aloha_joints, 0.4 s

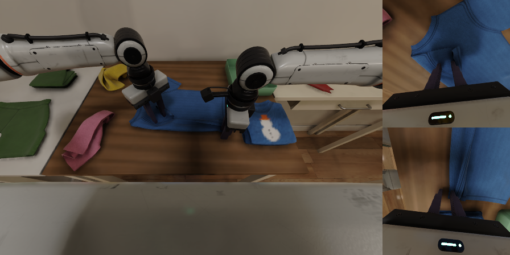R joints 94 37 -98 121 88 -84 0, 370 -121 15, 3 -1 -100, 99 -12 3, 25. L joints 93 36 -97 105 91 -83 -65, 440 130 17, 2 -2 -100, 72 -70 2, 32. Torso joints 270. Base. Head 0 58. Camera 138 0 424, 53 0 -85, 0 -100 0
[1.627, 0.626, -1.701, 1.839, 1.582, -1.443, -1.131, 0.25, 1.633, 0.651, -1.711, 2.107, 1.533, -1.461, 0.004, 0.20, 0.270, 0.000, 0.000, 0.000, 0.002, 1.018]

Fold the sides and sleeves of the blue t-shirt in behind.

[1.622, 0.606, -1.700, 1.811, 1.581, -1.441, -1.138, 0.35, 1.626, 0.651, -1.713, 2.084, 1.530, -1.456, -0.020, 0.28, 0.269, 0.000, 0.000, 0.000, 0.002, 1.018]
